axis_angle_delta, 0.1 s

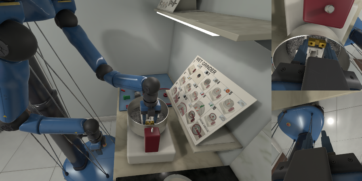R 204 -217 38, 0 0 -100, 0 -100 0, 26. L 499 -186 233, -1 0 -100, -100 4 1, 45. Base. Camera 409 -620 758, 4 80 -59, 100 -8 -4

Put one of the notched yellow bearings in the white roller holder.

right position: 0.0 0.0 0.0
left position: -0.1 -0.1 -0.5; rotation: -0.54 -0.83 0.16 0.5; gripper: 3.6
base: 0.0 0.0 0.0
